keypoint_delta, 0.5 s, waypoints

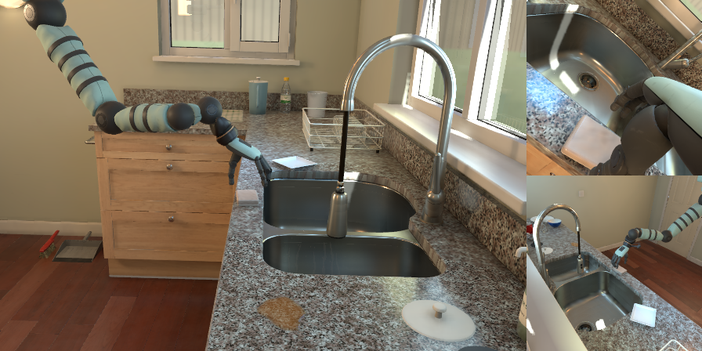R -33 418 1292, 0 100 0, 100 0 9, 79, tips 15 0 124, 25 94 125, 5 94 125, -15 94 122, -38 93 108. Base. Camera 1394, 1 30 96, 100 -3 0

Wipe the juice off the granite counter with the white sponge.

R500512500504501501495501500t500500500i500500500m500500500r500500500l500500500 B500500500
